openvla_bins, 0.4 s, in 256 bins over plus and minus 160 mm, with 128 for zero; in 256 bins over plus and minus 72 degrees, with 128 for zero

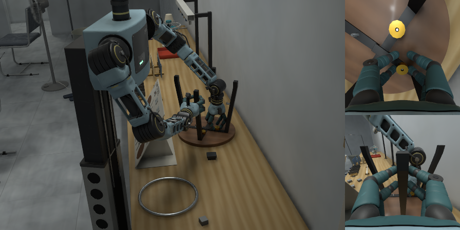R 111 -66 1812, 35 -44 82, 93 12 -34, 15, tips 19 -15 130, 19 16 130, -19 16 130, -19 -15 130. L 223 53 2023, 2 85 53, 95 -18 25, 13, tips 19 16 131, 19 -14 130, -19 -20 131, -19 19 131. Base. Camera 1025, -5 -89 -46

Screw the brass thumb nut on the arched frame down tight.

128 128 128 128 128 128 0 128 128 128 128 128 128 128 128 128 128 128 128 120 132 121 123 52 89 54 128 129 128 128 127 128 128 127 128 128 129 128 128 128 128
